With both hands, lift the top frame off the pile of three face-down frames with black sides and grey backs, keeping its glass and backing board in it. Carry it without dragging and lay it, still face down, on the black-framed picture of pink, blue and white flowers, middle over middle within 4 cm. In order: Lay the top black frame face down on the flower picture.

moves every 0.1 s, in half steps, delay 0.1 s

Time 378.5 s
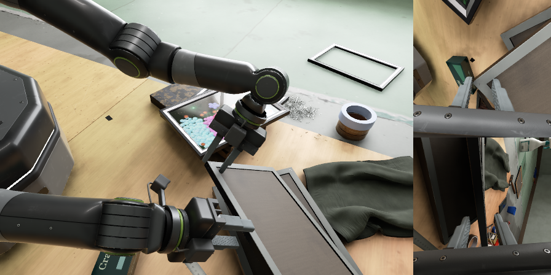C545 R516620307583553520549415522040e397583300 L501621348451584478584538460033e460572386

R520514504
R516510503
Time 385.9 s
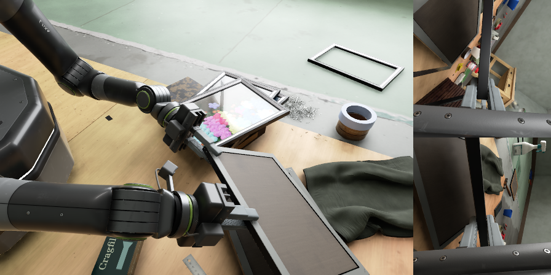C545 R519615312583551523547414519015e401579300 L504615348570524433548414520015e402610421

hold
R500496500 L498500502
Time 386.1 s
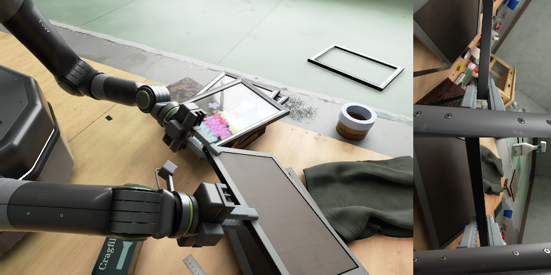C545 R519615312583551523547414519015e401579300 L504615348570524433548414520015e402610421

R494492507505496497500 L492492510505500495500
R490486516509492496500 L483484523507498495500
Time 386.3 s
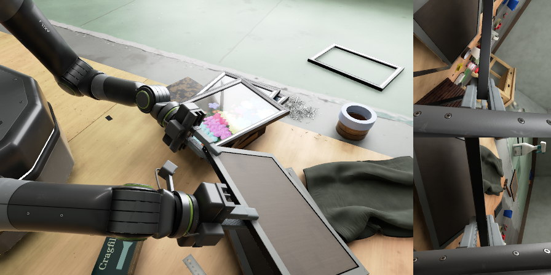C545 R519615312583550524547414519015e401579300 L503614348570524433548414520015e402610421

R487480522511486496500 L475478540508498493500
R484476525513482497500 L466474554508498493500
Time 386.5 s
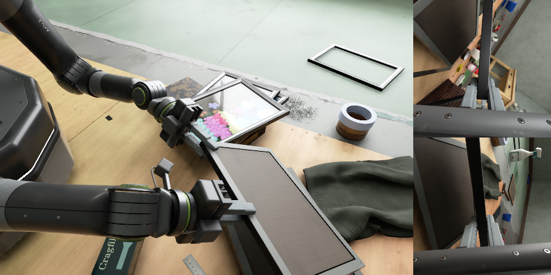C545 R517613315582549529546413517016e400580301 L502612351571525435547414518015e401610423

R482478525515482497500 L459474567508498493500
R483482529515480499500 L453474574508498493500
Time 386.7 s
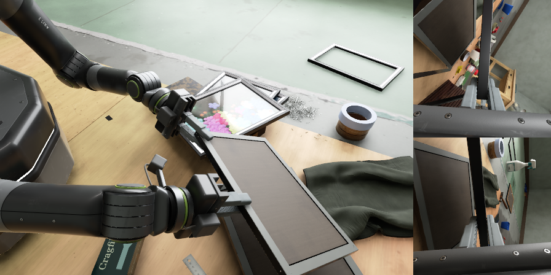C545 R515611319580547538544412516016e399581301 L498609357573525436545412517015e398608429

R481482529515478499500 L454476578506500491500
R481482529515478497500 L456478579
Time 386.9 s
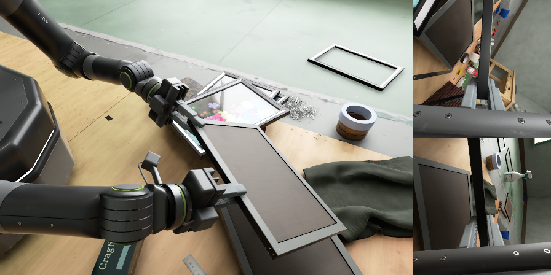C545 R513609323576545547543411515015e399582301 L494607365574525438544411516015e395605438

R481486529515478497500 L458482581504504493500
R482488527513478499500 L459484583506504493500
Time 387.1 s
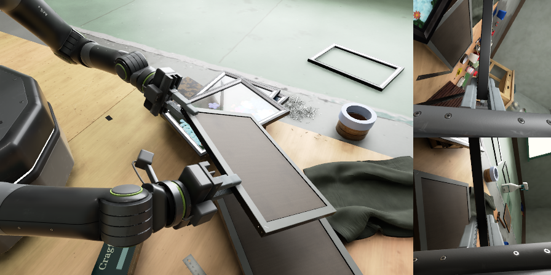C545 R511607327571541556541410514015e399581300 L490605373574525437542411515015e392600449

R482488527513480499500 L463486584504506493500
R482492527513480499500 L467492585504508493500
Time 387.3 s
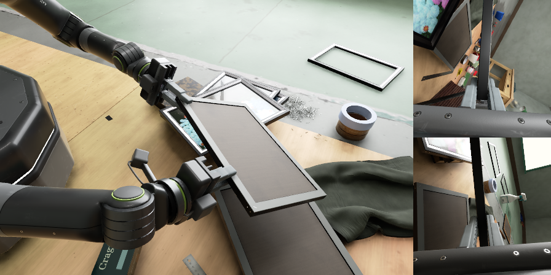C545 R509606331566538565540409513015e400580299 L486603382574524437541410514015e389591460

R480494528513480499500 L471496586503508495500
R480494526511482498500 L477500589501508494500
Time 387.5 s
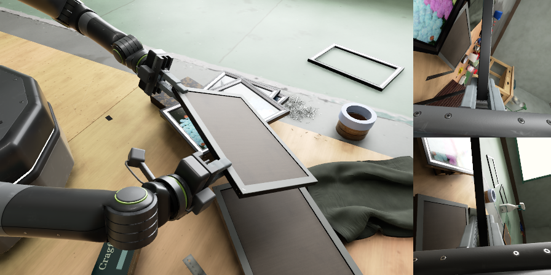C545 R507605336560535572539409512015e401579299 L483602391572523435540409513015e388580470

R481498529511482498500 L482504590502510492500
R481500529509482498500 L487510589500510492500
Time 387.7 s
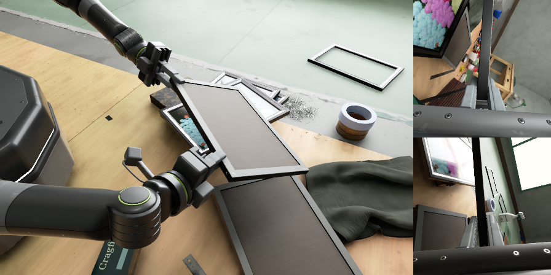C545 R504604340554532578538408511015e402578299 L481601400570521432539409512015e388567478

R479502530509482498500 L491512588499510494500
R479504532508484500500 L495514589501510494500
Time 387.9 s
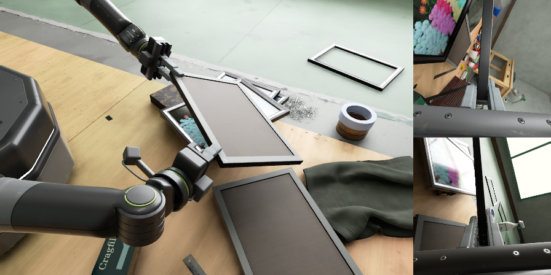C545 R502604345548529583537408511015e403575299 L480602409568519429538408512015e389558482

R477510538508486500500 L496518583501510494500
R478512542507488497500 L498522575501508494500
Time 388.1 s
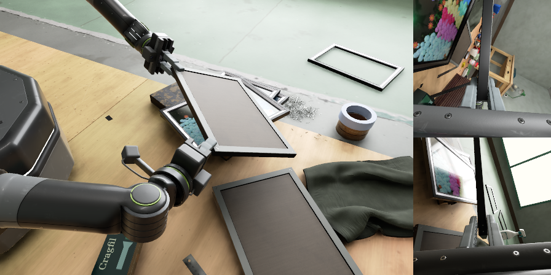C545 R499604349543526587536407510015e405573299 L479604418564518426537408511015e390553484

R482514537504492499500 L495522558501504494500
R486514526502496500500 L493518541503500497500
